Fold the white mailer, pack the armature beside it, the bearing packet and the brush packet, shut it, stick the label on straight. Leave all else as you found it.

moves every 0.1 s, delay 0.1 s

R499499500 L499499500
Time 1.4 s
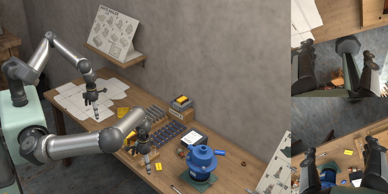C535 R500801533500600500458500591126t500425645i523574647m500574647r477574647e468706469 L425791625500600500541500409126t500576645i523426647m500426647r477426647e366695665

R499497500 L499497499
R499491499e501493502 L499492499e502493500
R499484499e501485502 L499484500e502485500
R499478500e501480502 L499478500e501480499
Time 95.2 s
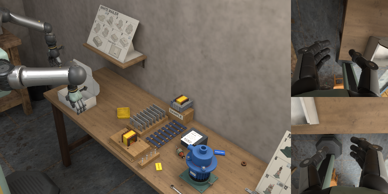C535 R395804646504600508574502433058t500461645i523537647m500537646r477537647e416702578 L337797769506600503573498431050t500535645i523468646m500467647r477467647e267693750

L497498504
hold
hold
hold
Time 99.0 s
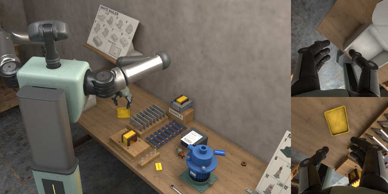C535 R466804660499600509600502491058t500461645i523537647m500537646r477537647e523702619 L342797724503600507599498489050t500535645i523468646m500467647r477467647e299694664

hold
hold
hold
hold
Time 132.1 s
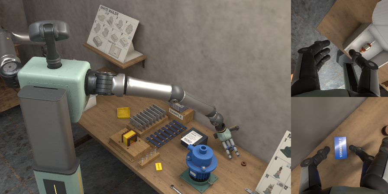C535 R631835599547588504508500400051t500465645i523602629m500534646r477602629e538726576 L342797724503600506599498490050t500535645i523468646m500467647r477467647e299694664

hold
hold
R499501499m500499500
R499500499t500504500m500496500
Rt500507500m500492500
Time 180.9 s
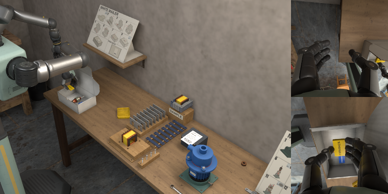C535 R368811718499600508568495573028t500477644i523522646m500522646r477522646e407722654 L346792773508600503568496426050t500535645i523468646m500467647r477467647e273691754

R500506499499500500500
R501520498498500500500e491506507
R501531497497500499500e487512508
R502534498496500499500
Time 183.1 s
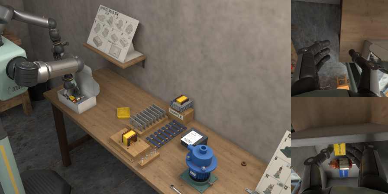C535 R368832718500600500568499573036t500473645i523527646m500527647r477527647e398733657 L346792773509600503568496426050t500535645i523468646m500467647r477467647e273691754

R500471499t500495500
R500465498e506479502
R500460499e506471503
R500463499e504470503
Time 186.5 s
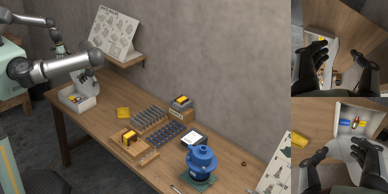C535 R410783691494596527411482542059t500461645i523538646m500538647r477538647e436690604 L362782750526597496537494593059t500539645i523462646m500462647r477463647e270699755

R521492505504474493500 L507494488491473499500
R516494504503479494500 L505495490493478499500
R509496501502488496500 L503497493496487499500
Re499496501
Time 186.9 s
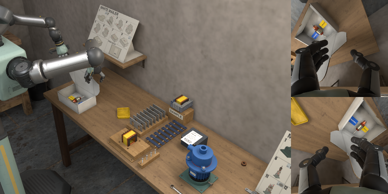C535 R419780693493595529400491504059t500461645i523538646m500538647r477538647e436689601 L366779745530595495496507600059t500539645i523462646m500462647r477463647e271702755

L499499499
hold
hold
hold
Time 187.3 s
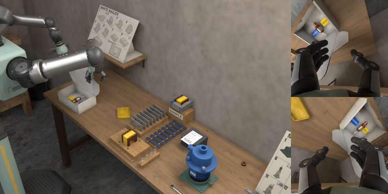C535 R420779693493595530400493500059t500461645i523538646m500538647r477538647e436687601 L366779745530595495492508599059t500539645i523462646m500462647r477463647e271702755

R499500500
L499499498
hold
hold
R499499499
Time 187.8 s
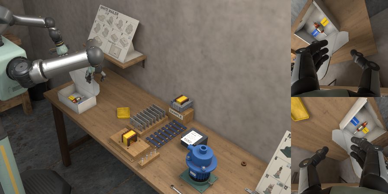C535 R420779694493595530400493501059t500461645i523538646m500538647r477538647e436688601 L366779744530595495492508599059t500539645i523462646m500462647r477463647e271702755

hold
R498503501 L501504498
R495511504 L503512496
R493519507 L505519494
R492523509 L507523493
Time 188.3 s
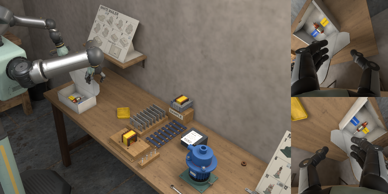C535 R419783695493595530400492501059t500461645i523538646m500538647r477538647e436689603 L367783743530595495492508599059t500539645i523462646m500462647r477463647e272703755

R492523509 L508524492e513509499
R491523508500501501500 L507523492500498500500
R491518505500504502500 L504518493499495500500
R493509502500510503500 L501510494497490500500
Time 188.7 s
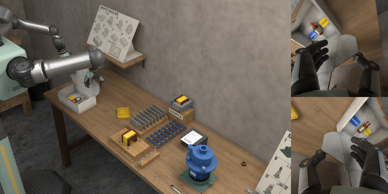C535 R415793699492595529400491502059t500461645i523538646m500538647r477538647e435695610 L371794741530595495490509599059t500539645i523462646m500462647r477463647e277708755

R494502500499515504500 L499503494496485501500
R494499498499517505500 L498498494495482501500
R494498497499518505500e500503501 L497497494494481501500
R494498496499519506500e500501500 L497497493494481501500
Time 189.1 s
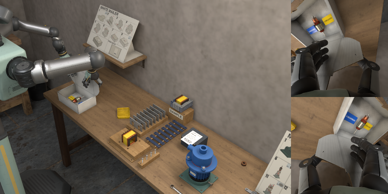C535 R413795699493595530404485524060t500461645i523538646m500538647r477538647e436698611 L371795738530595495468515593059t500539645i523462646m500462647r477462647e278710755

R492497497499519506500 L498497492494481501500
R491497497499519506500 L498497491495481501500
R489497498499519506500 L499497489494481501500
R488497500499519506500 L501497487494481500500
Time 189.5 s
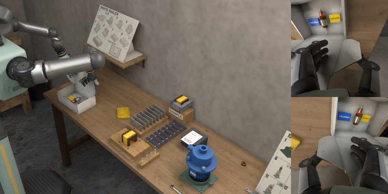C535 R410794698492595530417477551060t500460645i523538646m500538647r477538647e436699610 L370794735530595495442522579060t500540645i523462646m500462647r477463647e277712755

R485497502500517507500 L503497485493484499500r500499500
R482497504503513509500 L505497482491488497500r500498500
R481496505506506510500r500502500 L506496481490494493500
R483495505510498511500t500503500r500502500 L506496483490502489500t500497500r500498500e481510501
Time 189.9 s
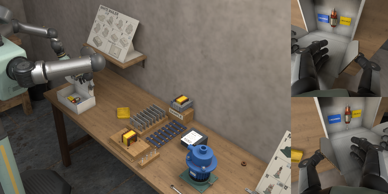C535 R403793700488593534433467567062t500458645i523538646m500538647r477537647e436702609 L372793729534594490428533561062t500542645i523462646m500462647r477463647e277715755

R488495505513493511500 L505495488491507486500t500496500r500499500e475509501
R492495504515491510500t500505500 L504495492491510485500
R494496503515490509500t500506500 L503496494491510485500t500495499
R496497502513491508500 L503497496492509486500t500494499
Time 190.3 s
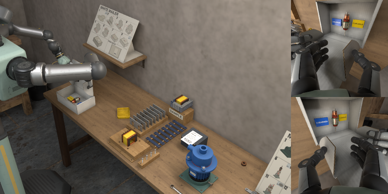C535 R398791702470583548434446552063t500457645i523538646m500538647r477538647e439708599 L374791724550583474443554563063t500543645i523462646m500462647r477462646e267719755

R501497496507496506500t500506500 L496497501495504493500
R510496486498502503500t500506500e501495489 L486496509497497503500t500494500
R518493478491507502500 L477493517497492509500
R524488474488510502500 L473487522497490511500
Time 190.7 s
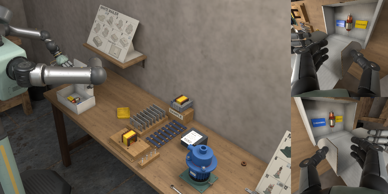C535 R401789699463578551437439548059t500462645i523538646m500538647r477538647e439710591 L371790726553578467447560559058t500538645i523462646m500462647r477462646e259721754

R526482475487511503500t500501500 L474482525496490512500t500499500
R528475479488511506500t500498500 L478475527494489512500t500502500
R528475485488511509500t500497500 L484475527491489512500t500503500
R529478490488512512500 L489477527487488512500t500503500
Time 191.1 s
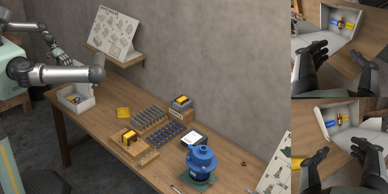C535 R413781689465584542450446568057t500463645i523538646m500538647r477538647e439704585 L360781738544584469429554544057t500537645i523462646m500462647r477462646e254714755

R527485496488513515500 L495485526484487511500
R524495500488514518500e501498518 L499495524482486510500
R518506504489514519500e500505523 L503506519481486510500e525502501
R511514509491515519500e500514524 L508514511481485509500e525507502
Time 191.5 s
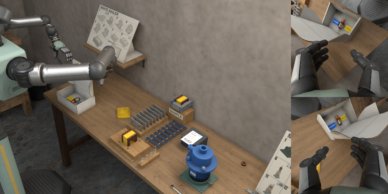C535 R424777688452581535479451585059t500461645i523538646m500538647r477538647e439701589 L358777749538581455414549515059t500539645i523462646m500462647r477462646e259712755

R503519511492515517500 L512518503482485507500
R496521512493514514500 L513521496485486506500
R494515510496510509500 L511515495491490504500
R495507504498505504500 L504507496496495502500
